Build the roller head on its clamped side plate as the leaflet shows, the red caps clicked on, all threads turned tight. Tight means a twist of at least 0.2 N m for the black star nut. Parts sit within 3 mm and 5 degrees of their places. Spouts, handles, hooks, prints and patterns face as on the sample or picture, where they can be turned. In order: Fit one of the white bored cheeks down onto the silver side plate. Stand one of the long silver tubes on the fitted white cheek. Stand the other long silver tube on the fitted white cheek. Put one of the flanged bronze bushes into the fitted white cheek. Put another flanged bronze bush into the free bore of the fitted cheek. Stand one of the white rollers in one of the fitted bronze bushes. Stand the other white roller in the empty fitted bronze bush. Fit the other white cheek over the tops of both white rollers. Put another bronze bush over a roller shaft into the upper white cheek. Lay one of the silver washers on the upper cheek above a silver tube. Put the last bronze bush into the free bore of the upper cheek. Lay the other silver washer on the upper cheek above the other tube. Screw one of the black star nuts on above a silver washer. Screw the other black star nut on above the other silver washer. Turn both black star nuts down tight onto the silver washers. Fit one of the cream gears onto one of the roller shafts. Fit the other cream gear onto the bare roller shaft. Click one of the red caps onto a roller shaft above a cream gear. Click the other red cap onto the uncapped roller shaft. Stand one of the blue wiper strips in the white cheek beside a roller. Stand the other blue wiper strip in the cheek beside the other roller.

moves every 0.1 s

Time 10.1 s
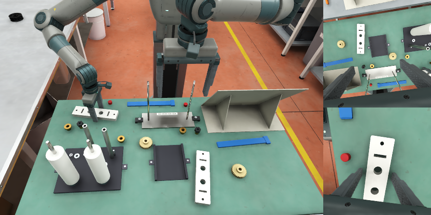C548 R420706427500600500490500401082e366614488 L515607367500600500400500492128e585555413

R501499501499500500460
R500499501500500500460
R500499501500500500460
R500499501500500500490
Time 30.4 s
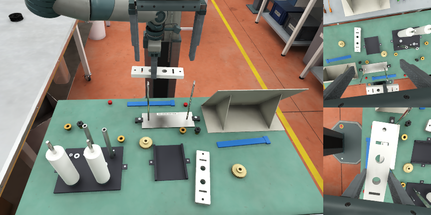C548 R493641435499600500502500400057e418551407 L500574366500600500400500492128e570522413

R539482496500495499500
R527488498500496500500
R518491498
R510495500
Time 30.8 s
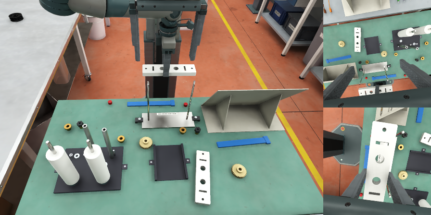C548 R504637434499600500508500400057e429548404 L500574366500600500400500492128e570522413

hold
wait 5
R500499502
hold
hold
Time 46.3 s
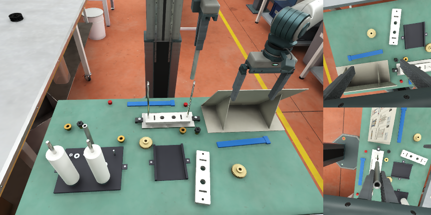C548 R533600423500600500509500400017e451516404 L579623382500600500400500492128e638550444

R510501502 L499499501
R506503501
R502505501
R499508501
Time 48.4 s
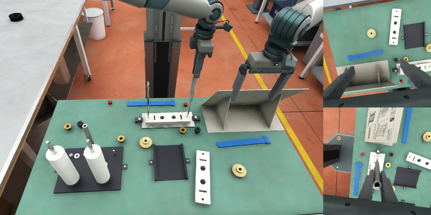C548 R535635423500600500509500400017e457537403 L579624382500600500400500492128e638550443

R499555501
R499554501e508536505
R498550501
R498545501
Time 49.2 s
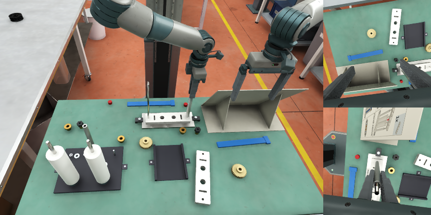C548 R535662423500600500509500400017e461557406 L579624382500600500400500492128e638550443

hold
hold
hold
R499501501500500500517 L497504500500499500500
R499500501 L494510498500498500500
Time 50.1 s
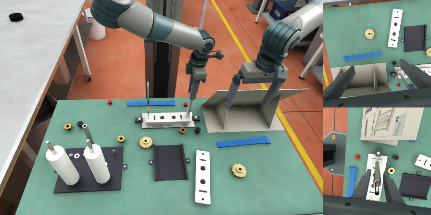C548 R535661423500600500509500400034e461557406 L575633379500600501401500486128e633555440

R499448501 L471561485499490500500
R499439501e494458493 L470564484499490500460
R497435500e493456494 L470565486499490500460
R493439498e489457495 L470565488499490499460
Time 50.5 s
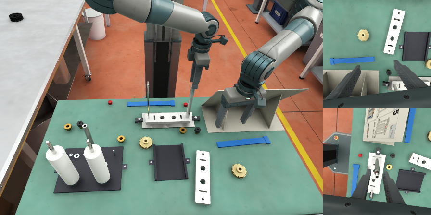C548 R535643423500600499509499400034e459544404 L565654374499600501403500475088e622567435

R483449493 L471566493499491499470
R472461487 L471566499499491500500
R457476479 L469565507499491500500
R447487472 L467562514499491500500
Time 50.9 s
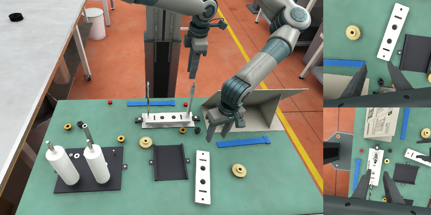C548 R530630420500600500509499400034e449534403 L557673373500600501406500466058e609579433

R440496468 L462554525499490500500
R437500467 L459544535499489500500
R437502467e436496506 L456530545499489500500e487520506
R437502467e438496509 L455517551499489500500e491523510
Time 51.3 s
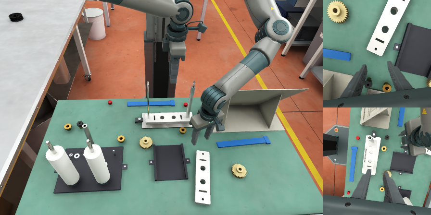C548 R508628409500600500509500400034e428532404 L543692383500600500411500454058e601590435

R437503467e440496512 L458506551500490500500e494520510
R437503467500501500508e443497514 L464499548500492500500
R437503467e446499516 L472497538500494500500
R437503466 L479498529500496500500
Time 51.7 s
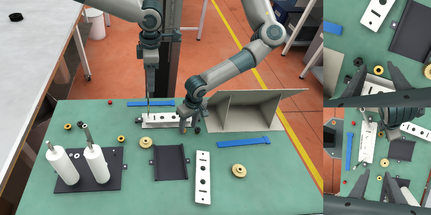C548 R487629398501600500508500400042e408530409 L531693399500600500416500445058e600595439

R437503466 L487503519
R437502466 L494506510
R438502467
R438502467 L500503501
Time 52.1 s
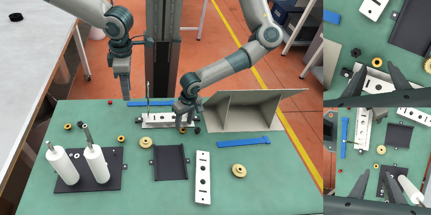C548 R466630387501600500508500400042e392531416 L528695403500600500417500444058e599597440

R438503467e467500519
R438503467
R439505468
R442509469
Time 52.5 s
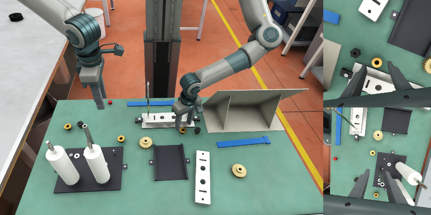C548 R445632376501600500508500400042e381532423 L528695403500600500417500444058e599597440

R451519474
R462527479
R476533487
R487533493
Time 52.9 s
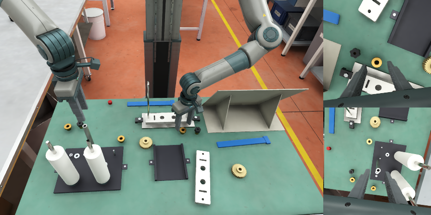C548 R430640369501600500508500400042e377537426 L528695403500600500417500444058e599597440

R495527498
R499518501
R501509501
hold
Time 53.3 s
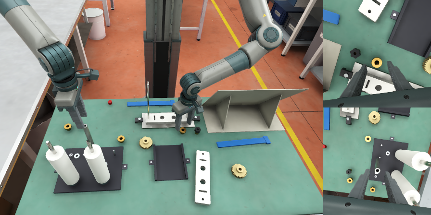C548 R429647368501600500508500400042e378541425 L528695403500600500417500444058e599597440

hold
hold
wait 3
R503498501 L501499501
hold
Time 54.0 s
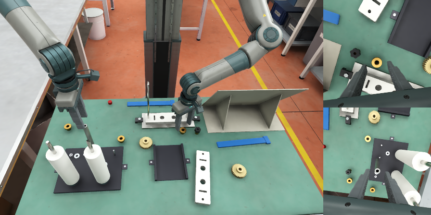C548 R429648368500600500508500400042e378541425 L528695403500600500417500444058e599597440

R503498501
hold
hold
R501502501
R501507501
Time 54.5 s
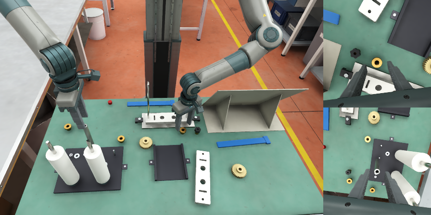C548 R430648368500600500508500400042e379541425 L528695403500600500417500444058e599597440

R501518501500500501500e511509493
R501527501
R502534502
R502537502 L501500501
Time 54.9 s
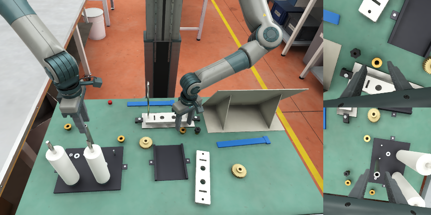C548 R430655368500600500508500400042e381545423 L528695403500600500417500444058e599597440

R501534501
R500529501
R501521501
R501513501
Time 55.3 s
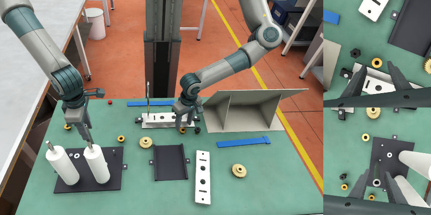C548 R430665368500600500508500400042e384551422 L528695403500600500417500444058e599597440

R501506502
hold
hold
hold
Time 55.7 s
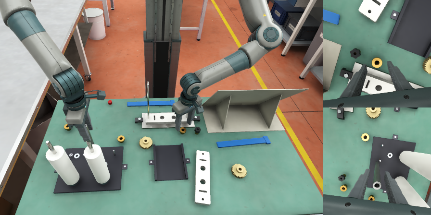C548 R430668368500600500508500400042e384552422 L528695403500600500417500444058e599597440

R500499501500500500460
R501499501500500500460
R501499501500500500476
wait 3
R501494501
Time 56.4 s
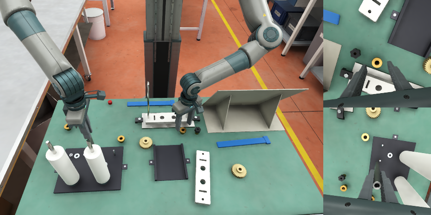C548 R430668368500600500508500400017e385552422 L528695403500600500417500444058e599597440

R501487501
R500473501
R501459502
R502445503e490468502
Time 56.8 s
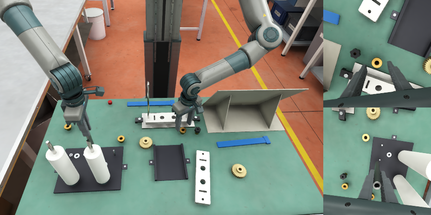C548 R430662368500600500508500400017e382549423 L528696403500600500417500444058e599597440

R504435504
R507433508
R514435515
R523445525
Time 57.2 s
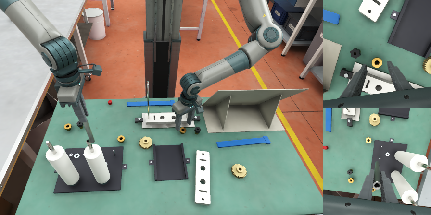C548 R431643369500600500508500400017e378537425 L528695403500600500417500444058e599597440

R531453533
R538459540
R541460543e509477495
R544460545
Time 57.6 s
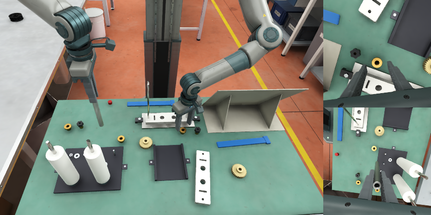C548 R443626381500600499508499400017e377529426 L528695403500600500417500444058e599597440

R545462547
R546465549
R547468549
R547468549
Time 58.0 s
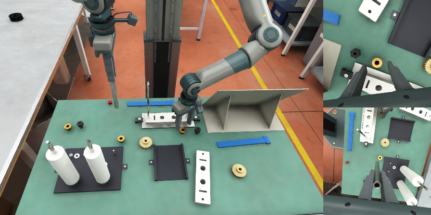C548 R458615395500600499508499400017e382522423 L528695403500600500417500444058e599597440

R547469549e532479484
R545469547e535478484
R542472544e535478485
R536475538e531481488
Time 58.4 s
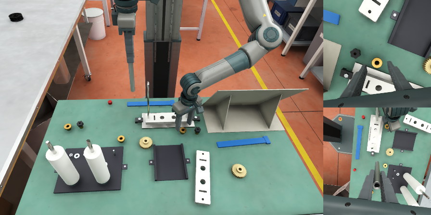C548 R473605410499600500508500400017e392514418 L528695403500600500417500444058e599597440

R529480531
R520485522
R513490515
R507495509
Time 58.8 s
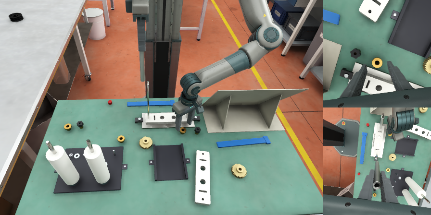C548 R481600417500600500508500400017e400510415 L528696403500600500417500444058e599597440

hold
hold
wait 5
R499499501
hold
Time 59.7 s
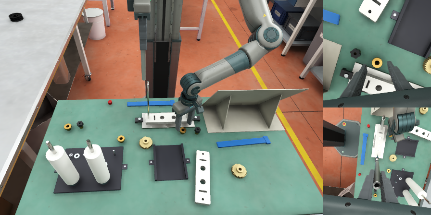C548 R482599419500600500508500400017e401510415 L528695403500600500417500444058e599597440

hold
R500499502
hold
R502499502
R505500502
